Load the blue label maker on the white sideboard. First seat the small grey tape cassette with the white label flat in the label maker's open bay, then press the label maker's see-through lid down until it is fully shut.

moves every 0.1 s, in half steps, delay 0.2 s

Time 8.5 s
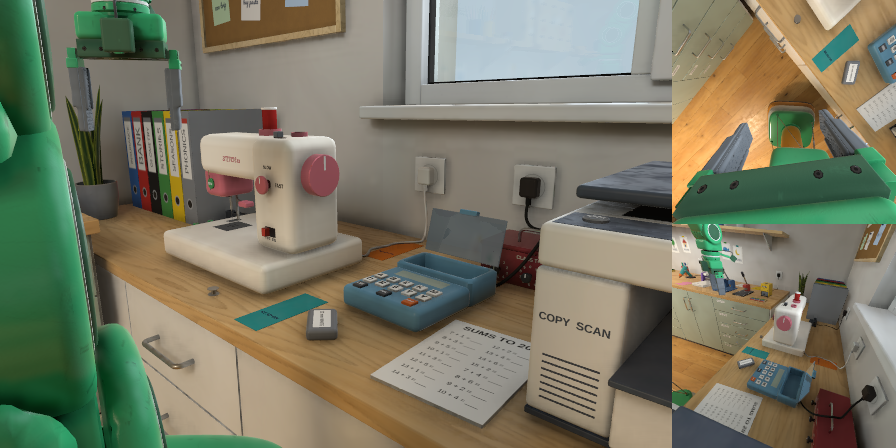C514 R438506408497600502597502522094e473411355

hold
R507504504501504496500
R520508510502510492500
R535512516504518487500
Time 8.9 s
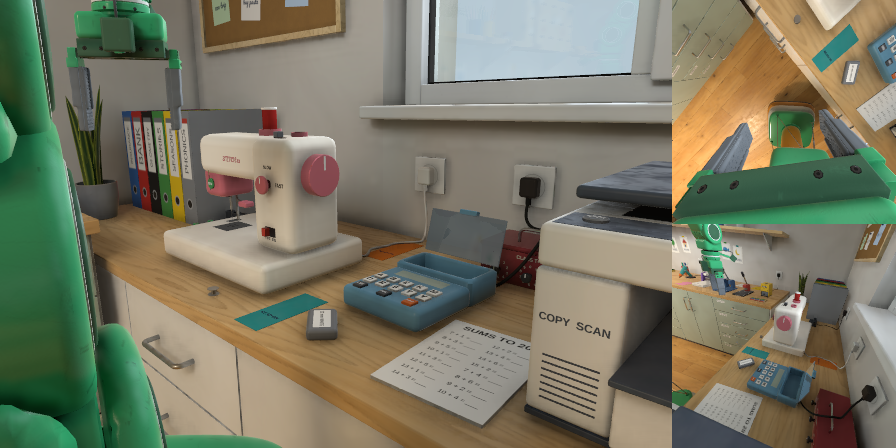C514 R438506408498600502598502522094e473411355

R548516522507522483500
R554520523507526481500
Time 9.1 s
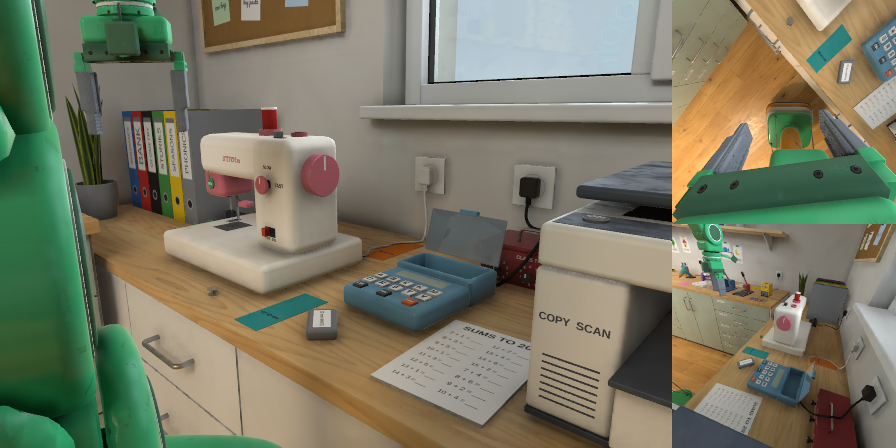C514 R441507409501600503598498517094e472411356

R558520523508530479500
R560522523508530479500
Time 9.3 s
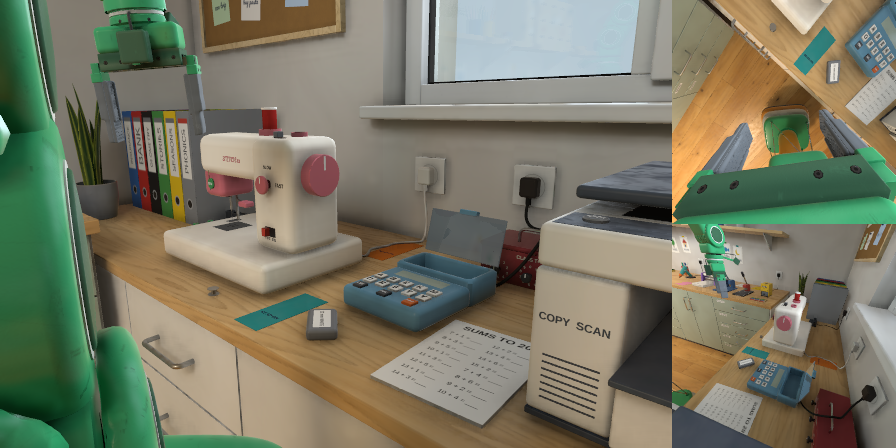C514 R446509412508599506599491508094e470411356

R560524523507530481500e484512520
R561526521507532483500e493518523
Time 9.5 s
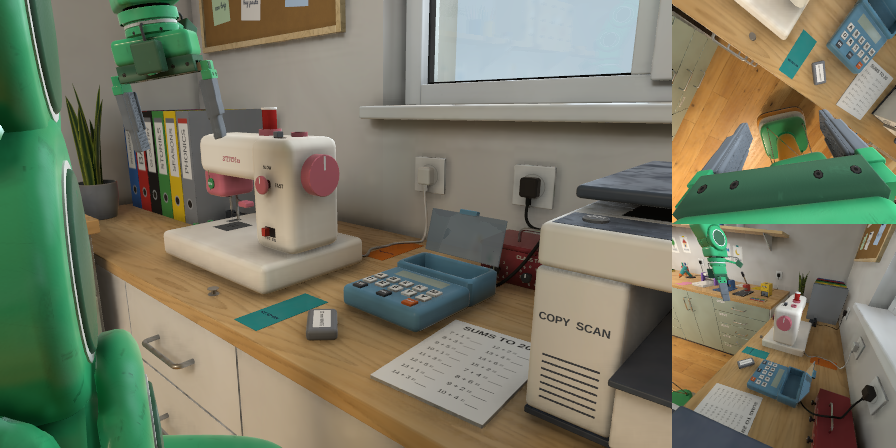C514 R453511414517598507599484496094e467411357

R561526519509532484500
R562526517510532486500
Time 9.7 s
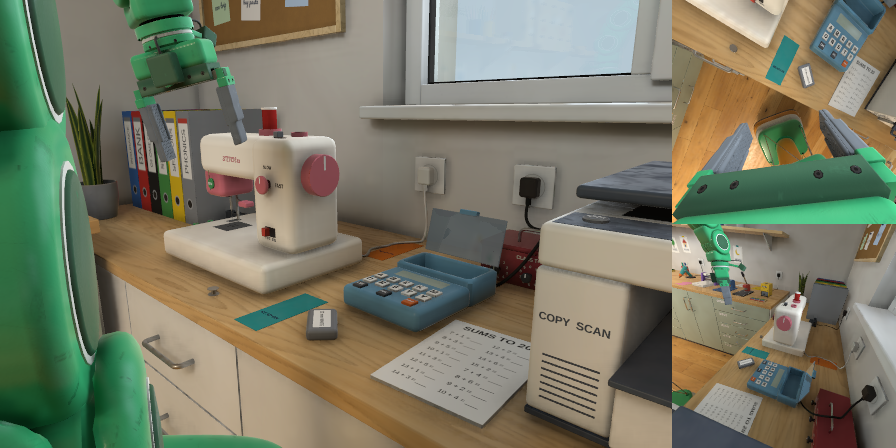C514 R459514417524597507596478485094e465412360

R560528515510534488500
R561532513509534490500
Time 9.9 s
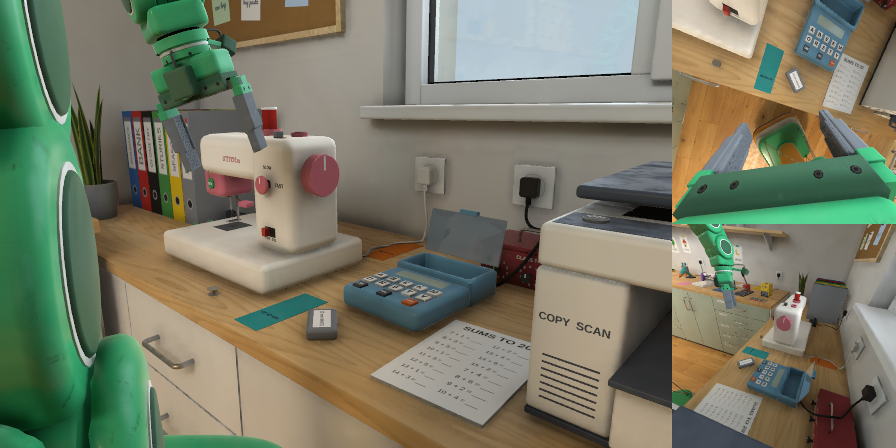C514 R466517419530595506592473472094e464414362

R560536509510534493500
R558536508510534493500
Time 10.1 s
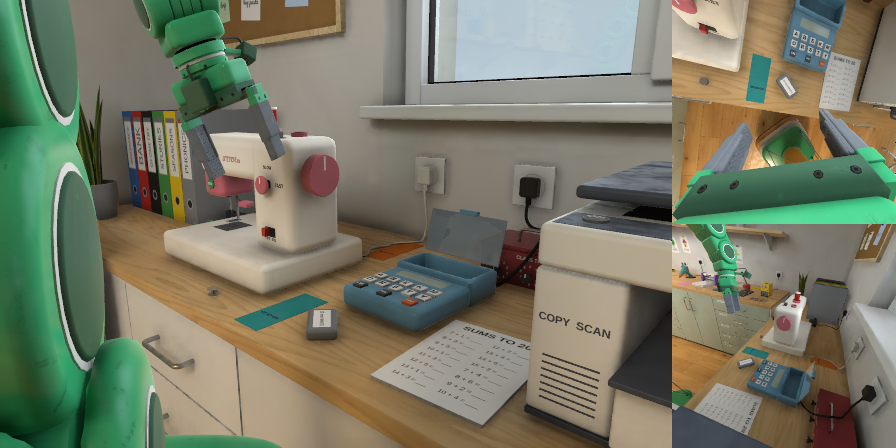C514 R472520421534594505587471460094e464416365

R556536507512534495500
R555538505511534497500
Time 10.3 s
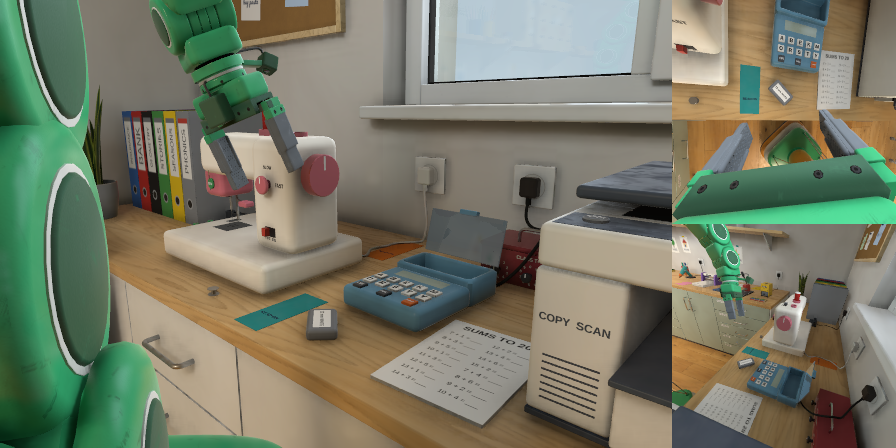C514 R479524421537593504580470448094e464418368

R551540502511534497500e523526523
R546544505513532497500e524530525
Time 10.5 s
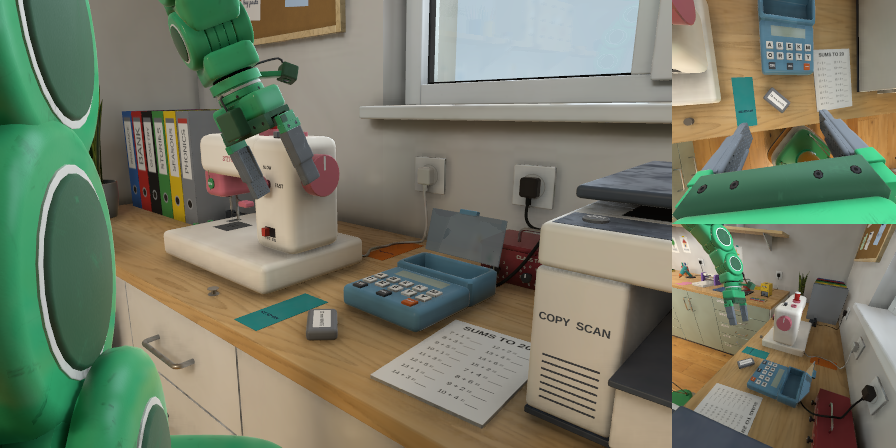C514 R485529422539592503572472436094e465421371

R540546505513532497500
R536546506513534497500
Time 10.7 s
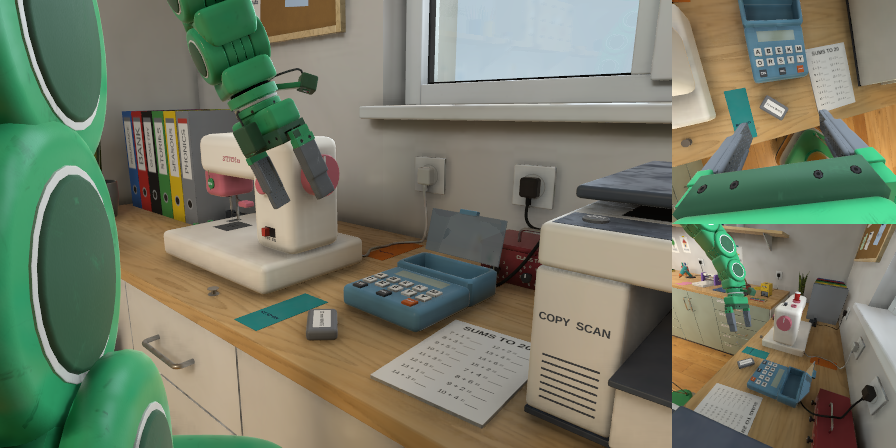C514 R490533423540592502563474427094e468423373

R529548506513534499500
R523550507513534499500
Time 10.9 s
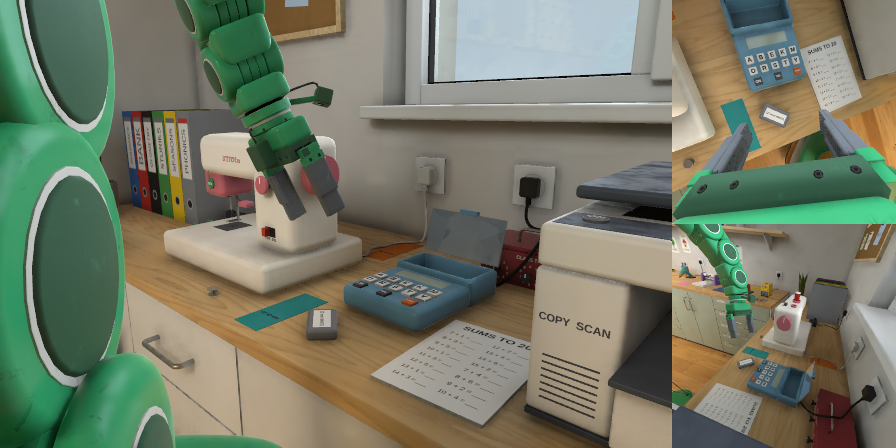C514 R494538423541591501553477418094e470427376

R515552506513534497500e502538530
R507554504516532496500e496538528
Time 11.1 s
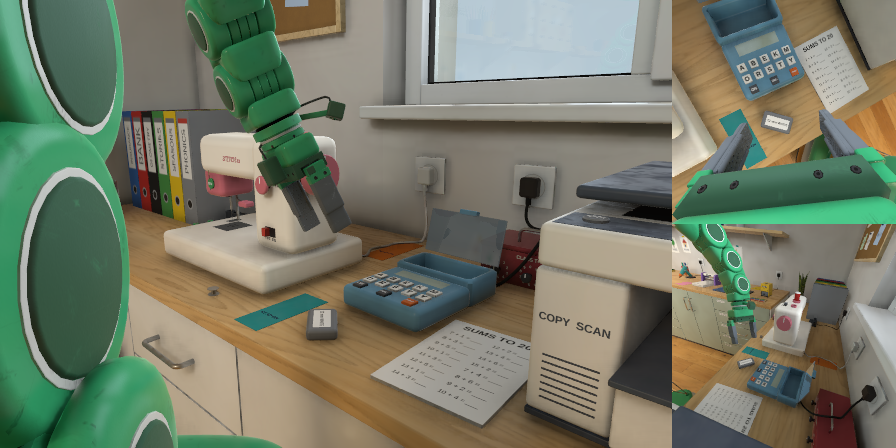C514 R498544424541591500542481411094e470430380

R498552501516532496500e480536526
R490548499516530496500e471534523
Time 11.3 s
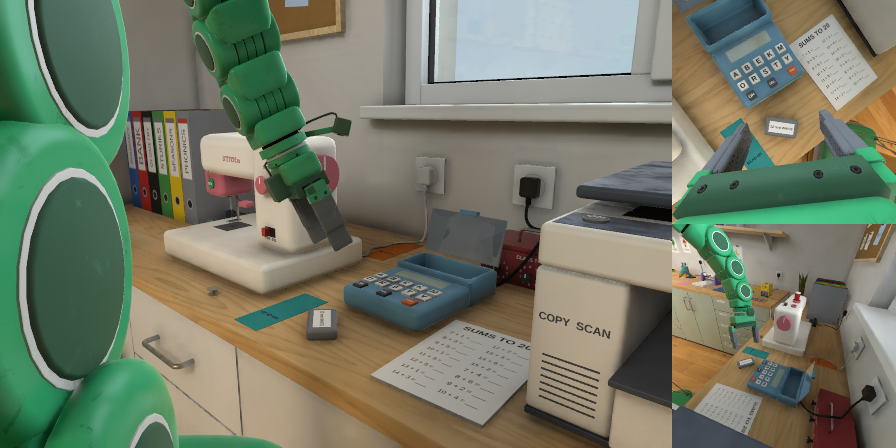C514 R499550425542591499530485406094e470435383

R482544499516528496500e467532520
R481536495514524496500e467528514
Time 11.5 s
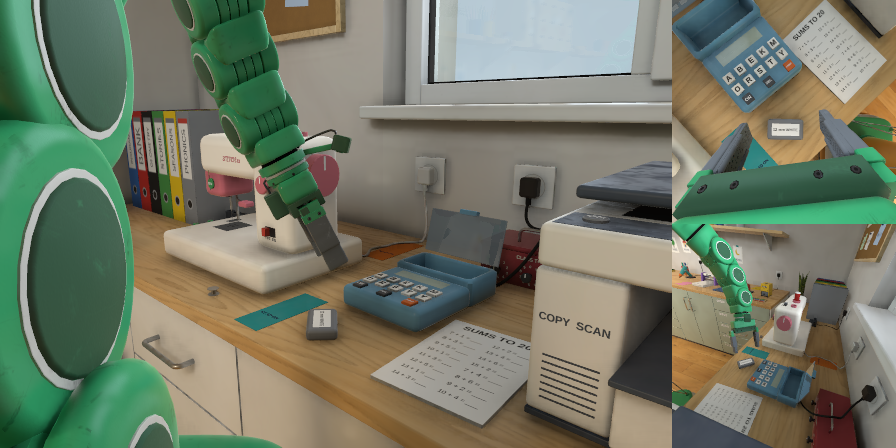C514 R499555425544590499518491402094e469439386

R481524493510518494500e464520509
R487514496507510496500
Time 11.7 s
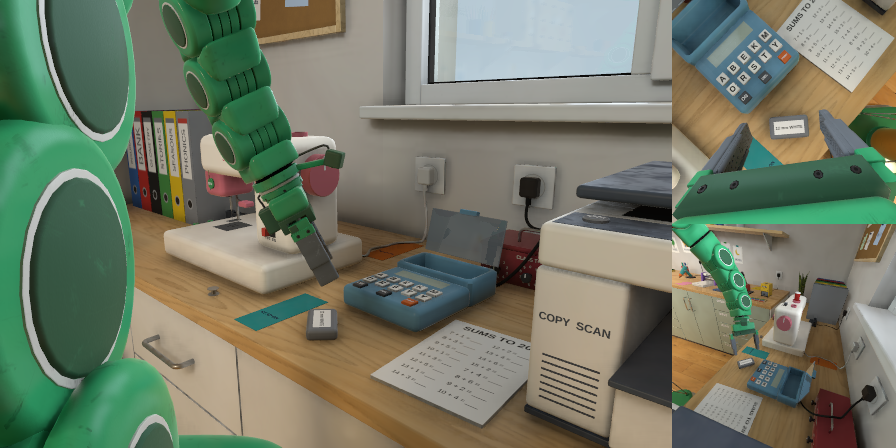C514 R496560425545589500508496400094e465442389

R494506498
hold
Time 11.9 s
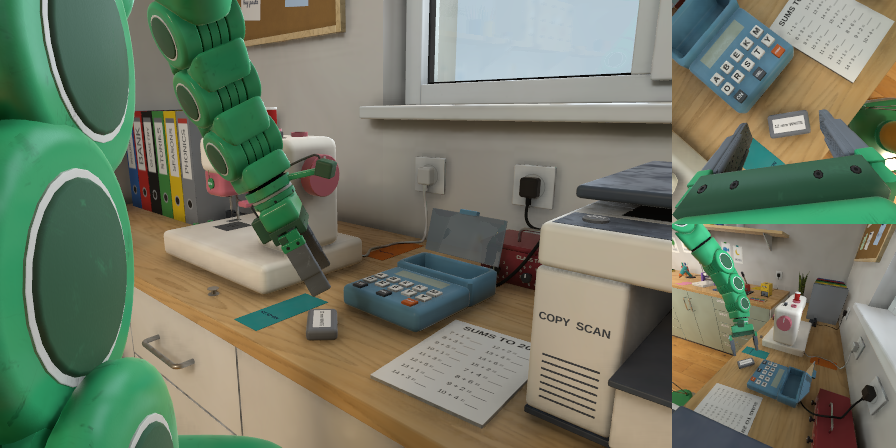C514 R495562424547588500502499400094e461445390

hold
R505518497
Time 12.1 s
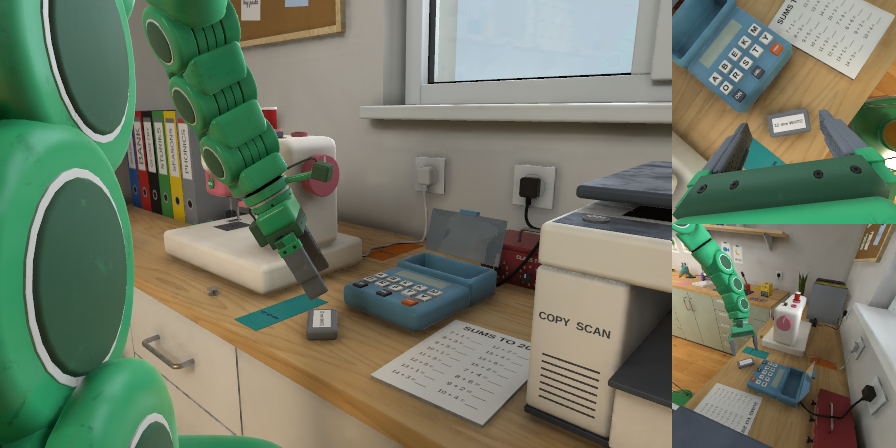C514 R494563424547588501501500400094e459446390

R512536495
R512548493498500501500
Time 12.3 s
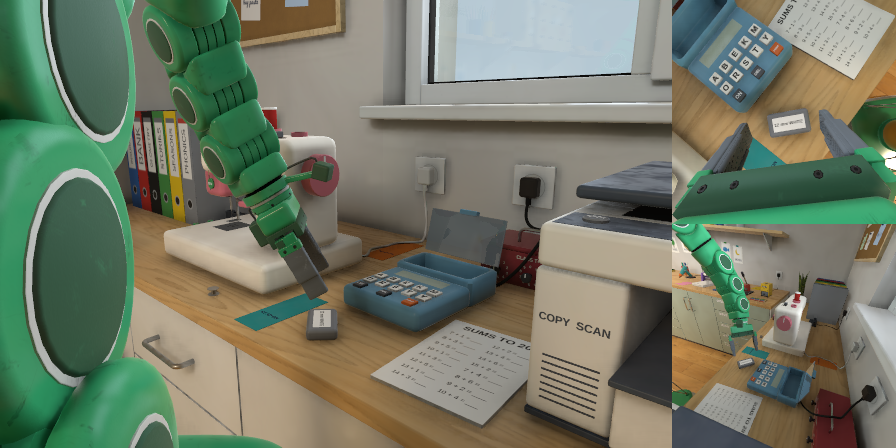C514 R494563424547588501501501400094e459446390

R510550494
R507544496
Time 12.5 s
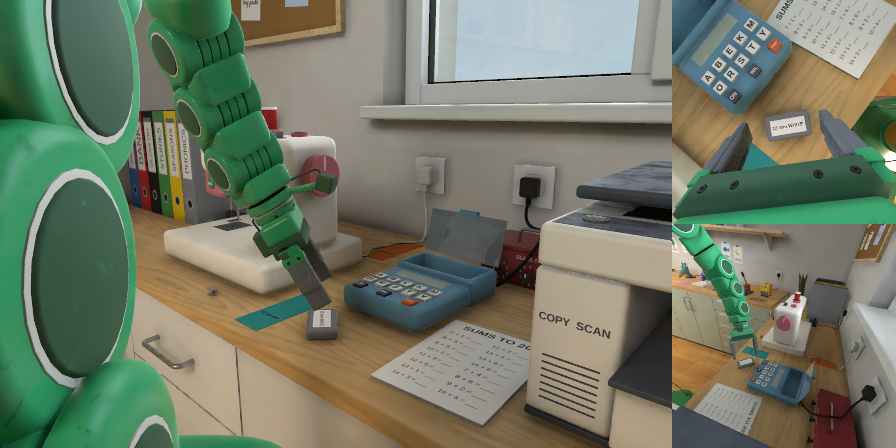C514 R496568424547588501502500400094e460448391

R502536499
R498524499
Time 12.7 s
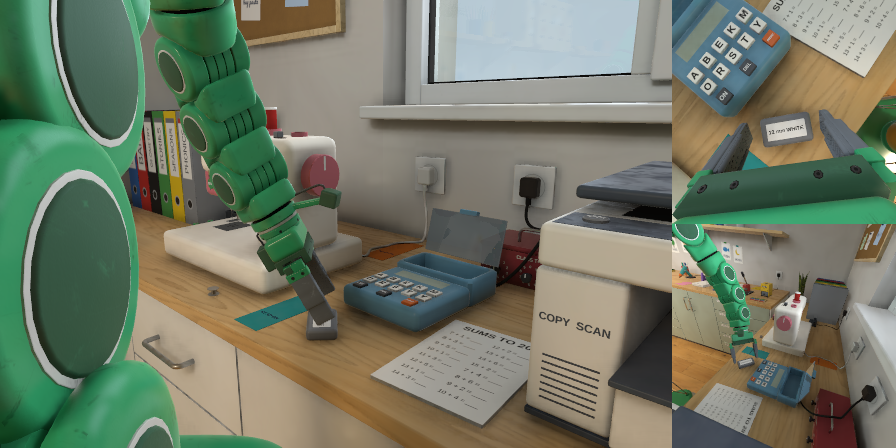C514 R497573423547588500501499400094e460453394

R498514499
R500506500
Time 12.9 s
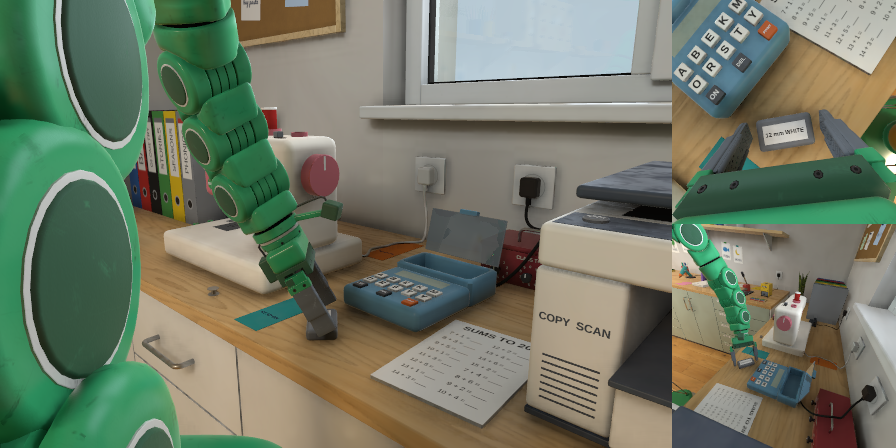C514 R497577423547588500501499400094e460456395

hold
hold
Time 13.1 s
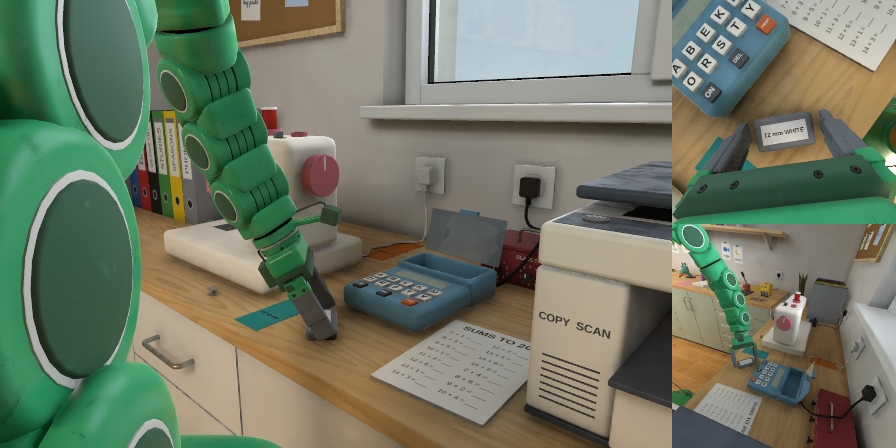C514 R497578423547589500501499400094e459458396

R500498500500500500480
hold
hold
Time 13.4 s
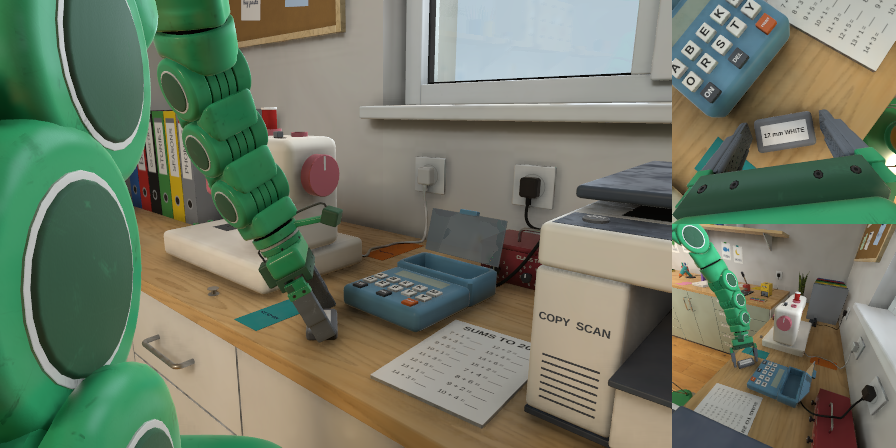C514 R497578423546589500501499400094e459458396

hold
hold
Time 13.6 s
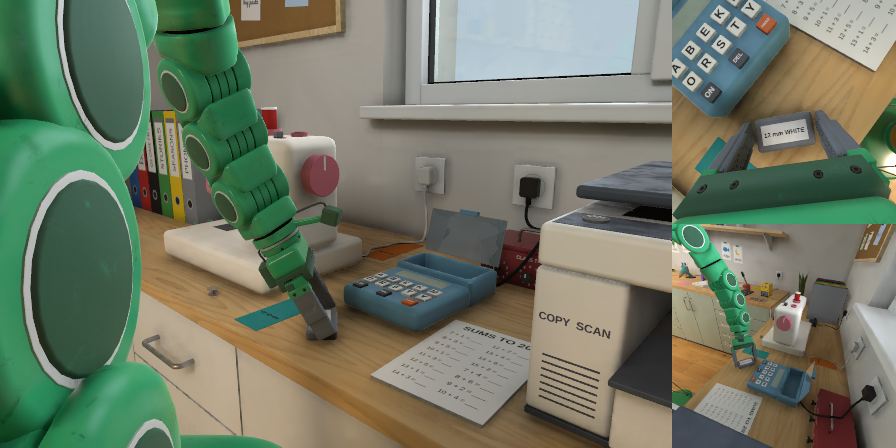C514 R497578423547589500501499400080e459458396

R500500500500500500495
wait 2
R504474501501498498500
R508446500502496499500
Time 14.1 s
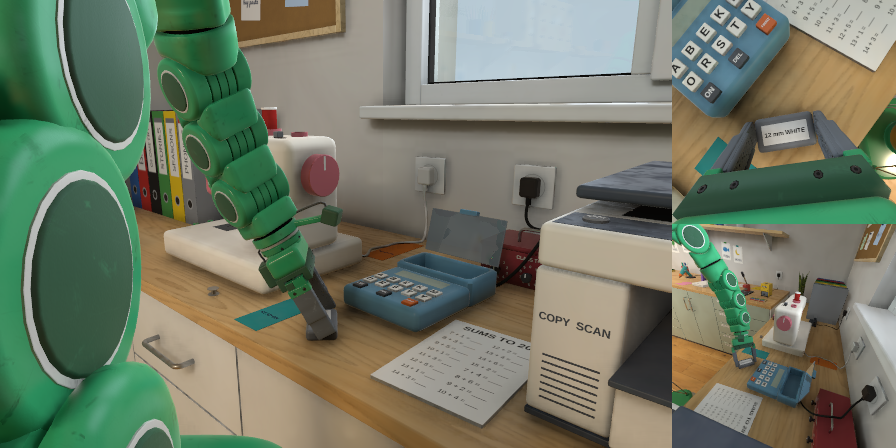C514 R497578423547589500501499400079e459458396

R520424503502492499500
R535418510503486497500
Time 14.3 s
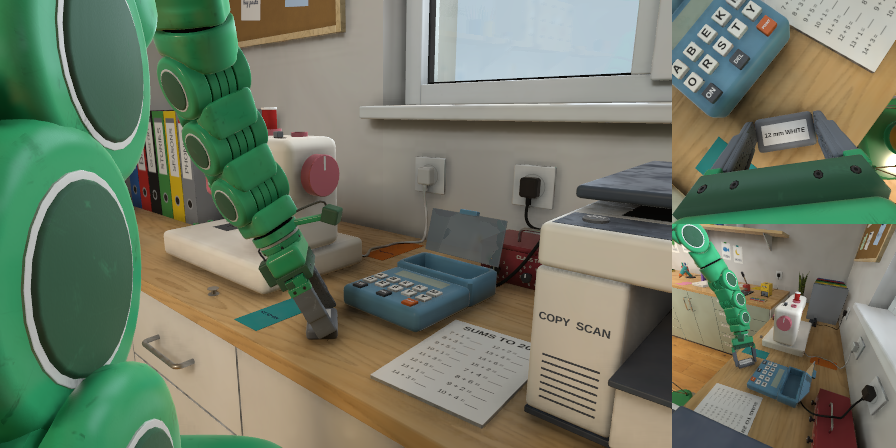C514 R497576423547588500502499400079e459456395

R556428524505480491500
R573446537504474487500
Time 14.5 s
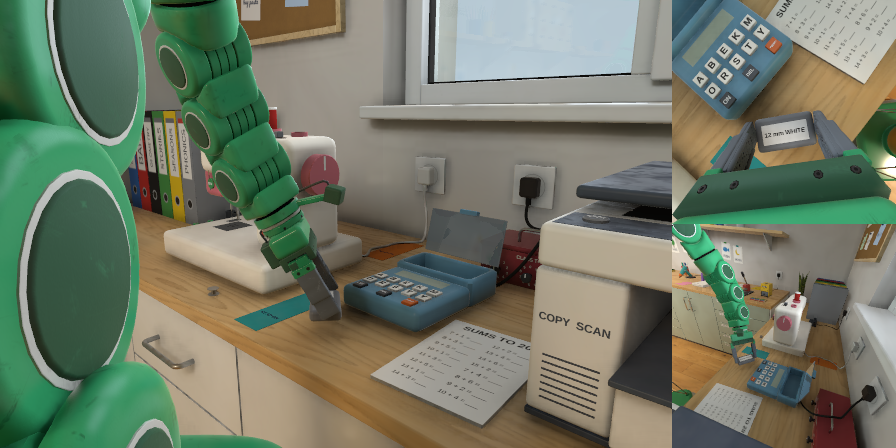C514 R499568423547588503505500400079e462450391

R579468551504470485500
R581482560504468485500
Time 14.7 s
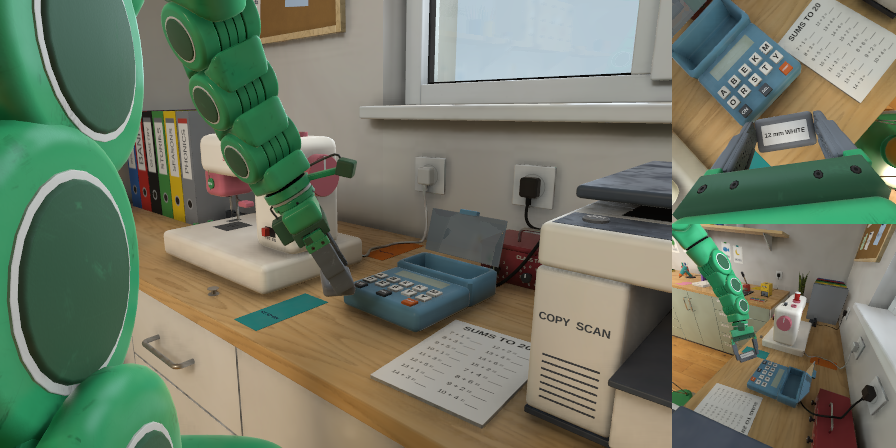C514 R505560425549587508512502401079e465444387

R580492562501464488500
R577498565500462494500
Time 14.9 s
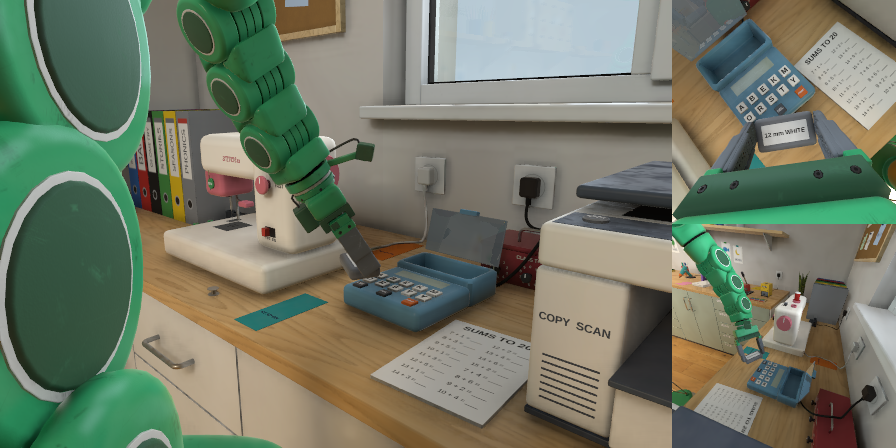C514 R513556431552584514523502403079e468443387

R575500565498464501500
R574500562496466507500e614508507
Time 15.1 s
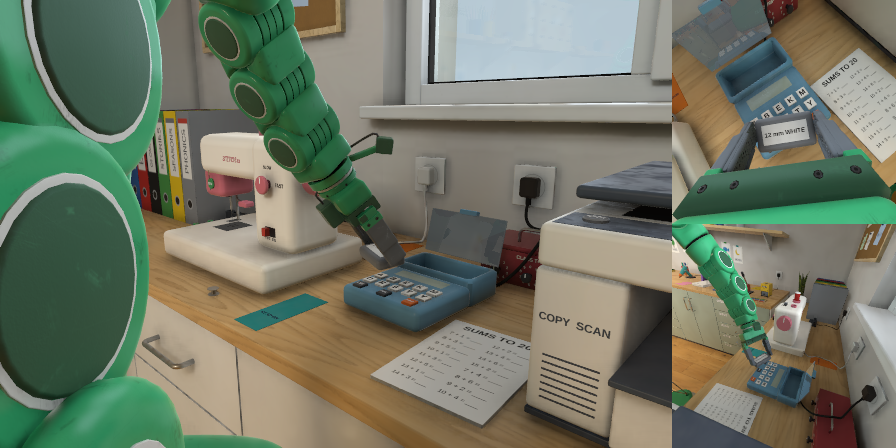C514 R522555437554582521535501406079e473444388

R567500558495468511500e618508502
R558500552493470510500e611514498
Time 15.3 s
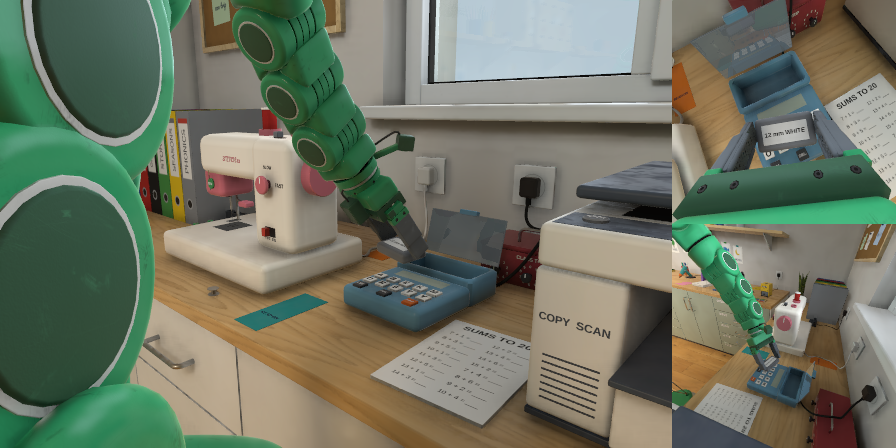C514 R530555444551582526547499412079e483445390

R545502540493476510500e591518494
R534504526495484509500
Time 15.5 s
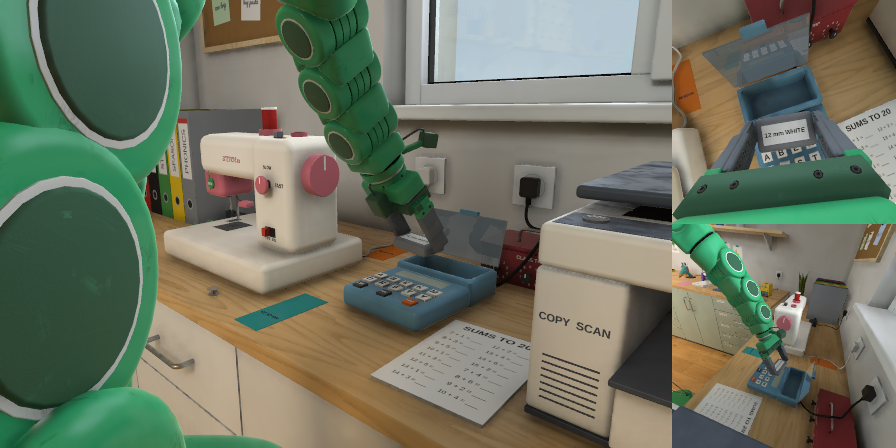C514 R537555450544585530557499418079e496446390

R520504512497492503500
hold
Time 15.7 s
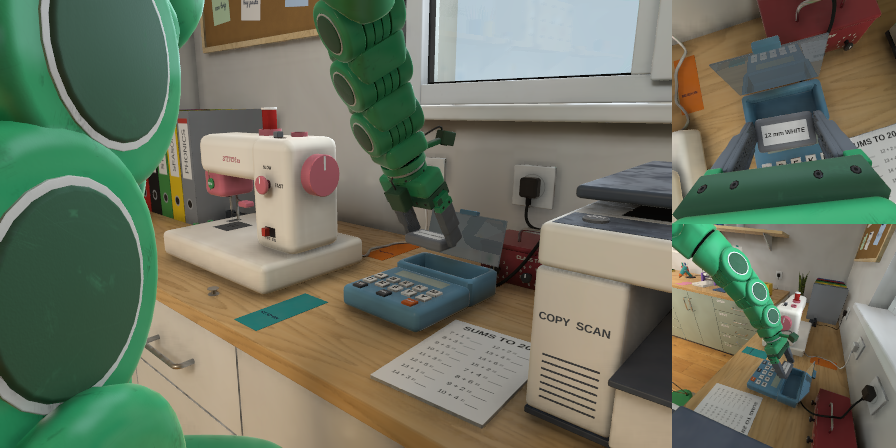C514 R542555455537587531565499424079e507448389

R500502500500500500500
hold
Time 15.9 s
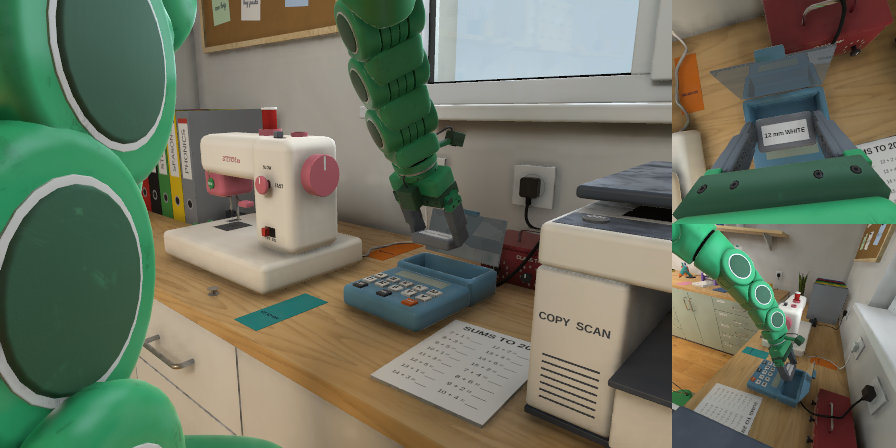C514 R545555457535588531567500426079e511449388

R502502501
R511508511
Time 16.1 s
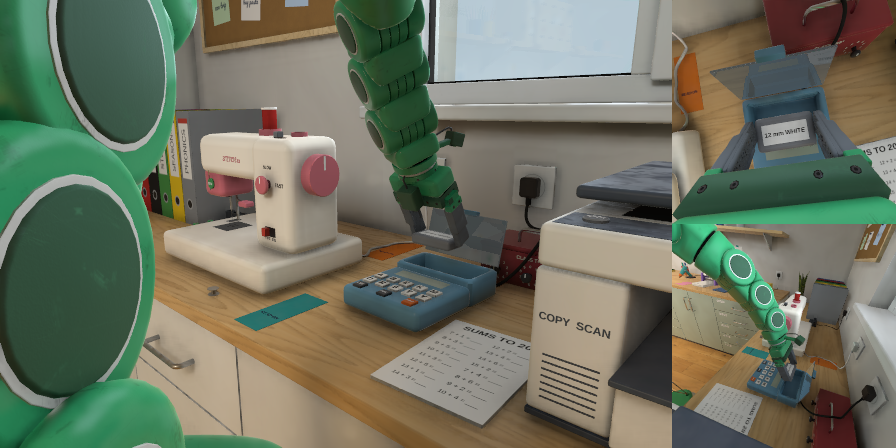C514 R545555457535588531567500426079e511449389

R523520521500498500500
R523536521
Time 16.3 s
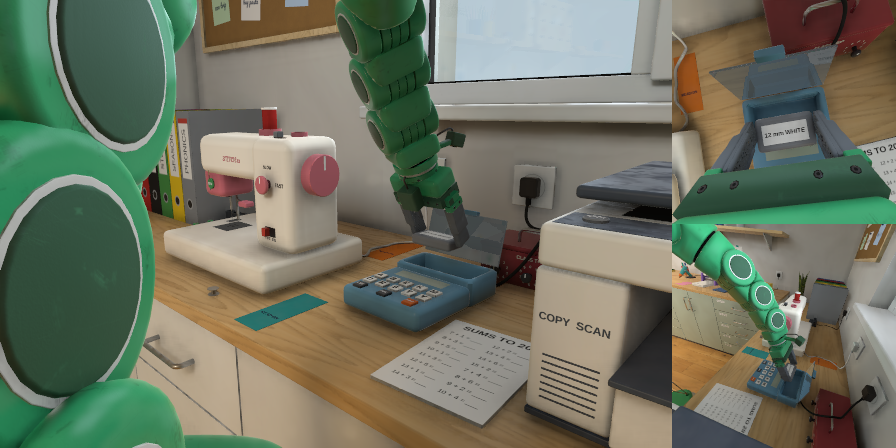C514 R545555457535588531567500426079e511450389

R517548515502498501500
R509554507
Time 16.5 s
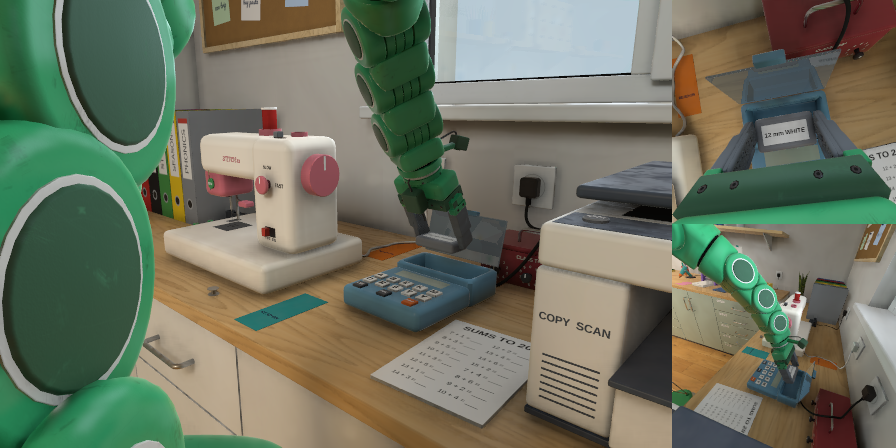C514 R547558459534589531568500426079e513452390

R504552501
R500544500
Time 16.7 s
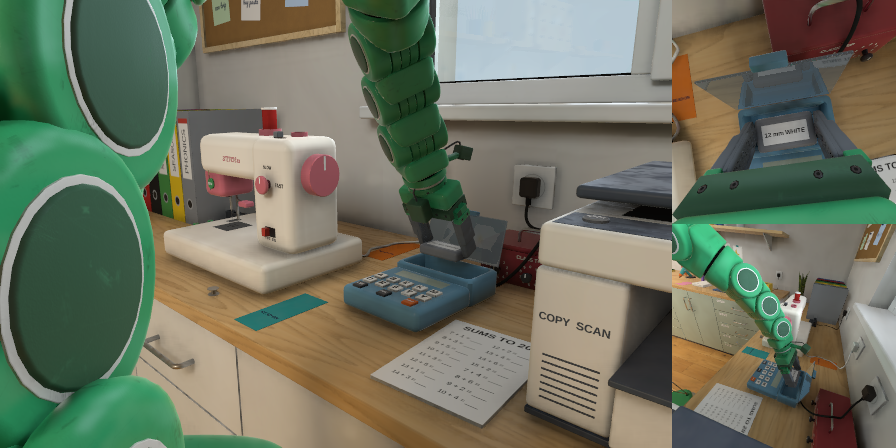C514 R549563461534589532568500427079e514457392

R500534500
R500522500
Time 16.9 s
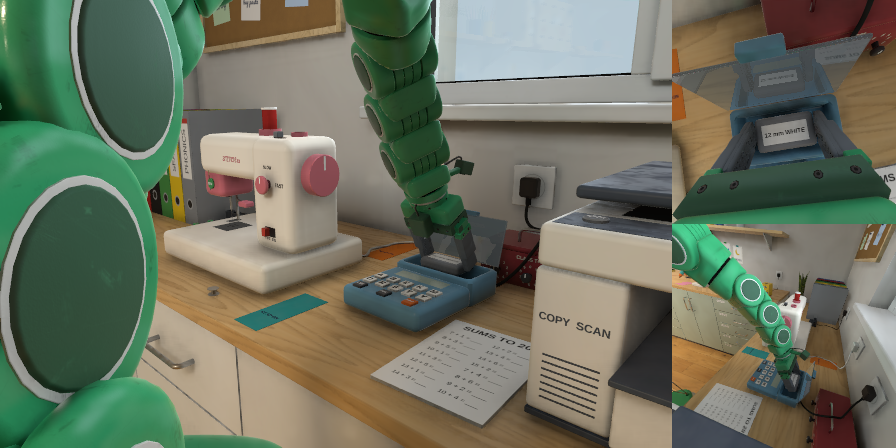C514 R550569461534589532568500427079e515461395

R500514500
R500508500
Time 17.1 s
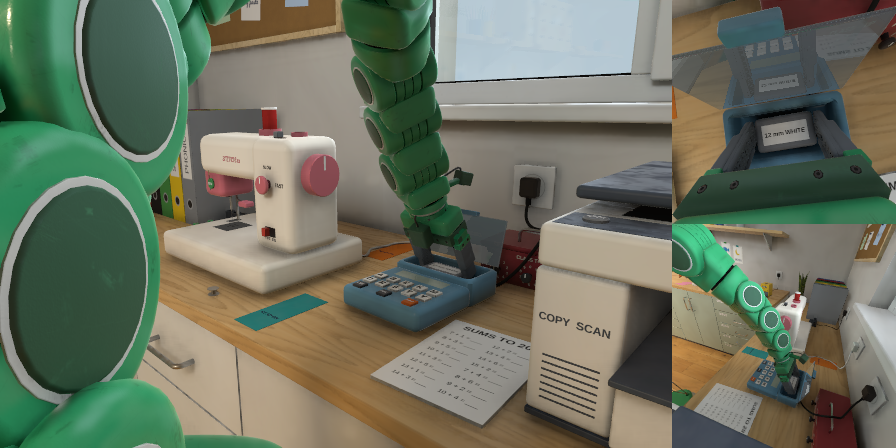C514 R549573461534589532568500427079e515464396

hold
hold
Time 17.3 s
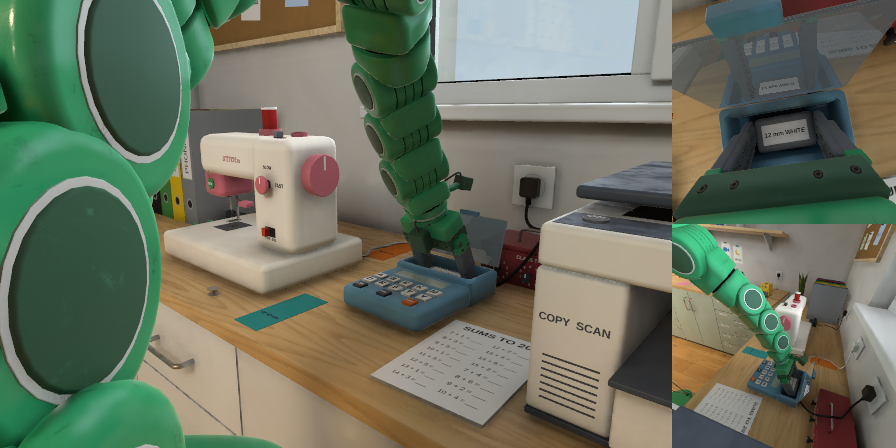C514 R549574461534589532568501427079e515465396

R500500500500500500500
hold
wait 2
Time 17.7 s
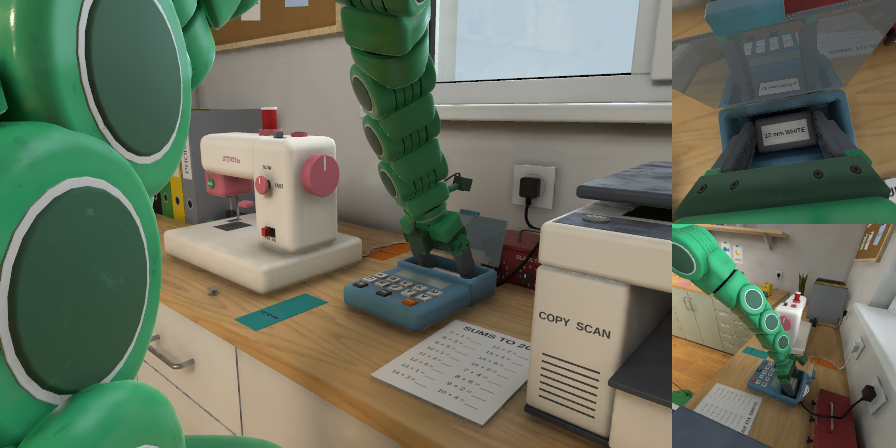C514 R549574461534588532568500427079e515465397

R500500500500500500510
hold
hold
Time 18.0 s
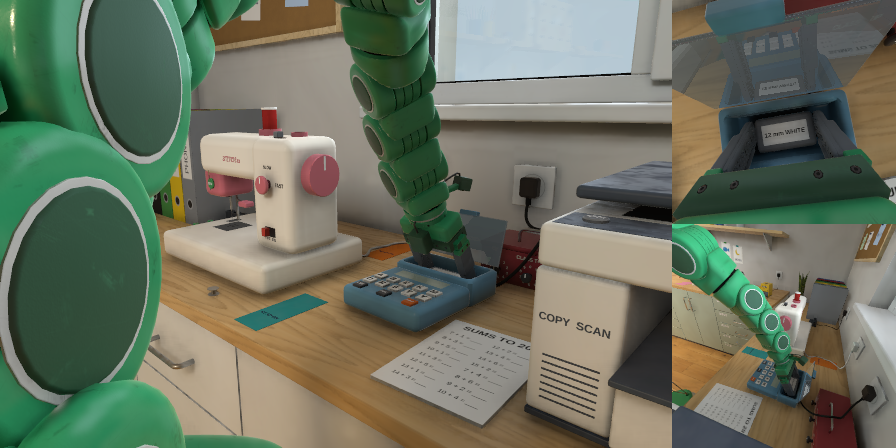C514 R549574461534588532568500427079e515465397

hold
R500492500
